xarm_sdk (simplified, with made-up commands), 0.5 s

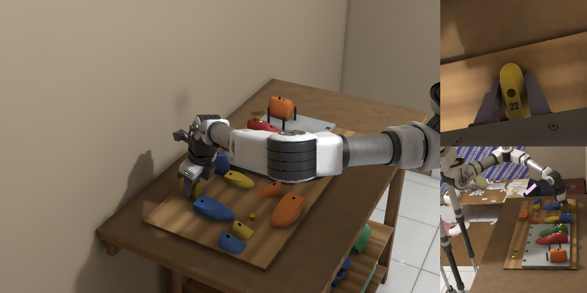R 860 52 29, 31 -2 -95, -6 -100 0, 30. Base. Camera 199 1065 928, 41 -74 -54, -89 -46 -4
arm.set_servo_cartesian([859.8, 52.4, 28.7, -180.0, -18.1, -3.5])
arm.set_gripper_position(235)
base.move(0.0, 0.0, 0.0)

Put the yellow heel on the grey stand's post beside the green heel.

arm.set_servo_cartesian([855.4, 31.1, 66.0, -180.0, -18.1, -3.5])
arm.set_gripper_position(147)
base.move(-0.2, 0.0, 0.0)
